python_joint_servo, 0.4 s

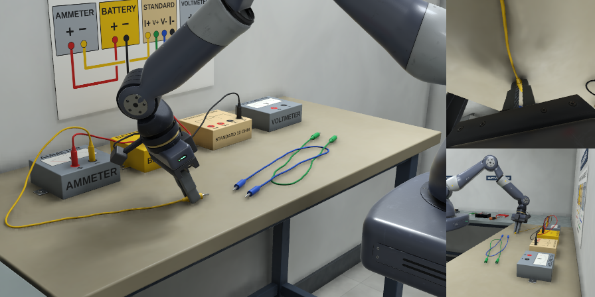R joints -22 65 67 -20 66 141, 539 114 15, -13 -39 -91, 95 -32 0, 10. Torso joints 528. Camera -202 862 472, 63 -71 -33, -75 -66 1
arm.servo_j([-0.378, 1.128, 1.176, -0.355, 1.148, 2.469])
arm.gripper.move(0.010)
torso.move(0.528)

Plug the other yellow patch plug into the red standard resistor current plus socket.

arm.servo_j([-0.339, 1.031, 1.231, -0.289, 1.126, 2.440])
arm.gripper.move(0.000)
